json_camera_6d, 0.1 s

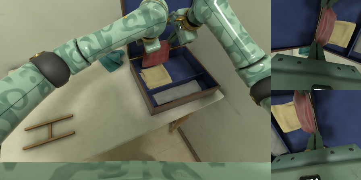R 154 -217 559, -23 8 97, -31 -95 1, 3. L 47 -185 537, 3 -1 100, 30 95 0, 3. Base. Head 0 58. Camera 566, 0 -53 -85
{"right": {"position": [0.154, -0.217, 0.559], "rotation": [-0.923, 0.300, -0.240, -0.311, -0.951, 0.006], "gripper": 0.003}, "left": {"position": [0.047, -0.185, 0.537], "rotation": [0.952, -0.304, -0.033, 0.304, 0.953, 0.005], "gripper": 0.003}, "base": [0.000, 0.000, 0.000], "head": [0.001, 1.012]}

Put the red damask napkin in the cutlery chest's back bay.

{"right": {"position": [0.153, -0.223, 0.571], "rotation": [-0.925, 0.298, -0.236, -0.307, -0.952, 0.002], "gripper": 0.004}, "left": {"position": [0.046, -0.191, 0.548], "rotation": [0.952, -0.303, -0.037, 0.304, 0.953, 0.008], "gripper": 0.004}, "base": [0.000, 0.000, 0.000], "head": [0.001, 1.012]}
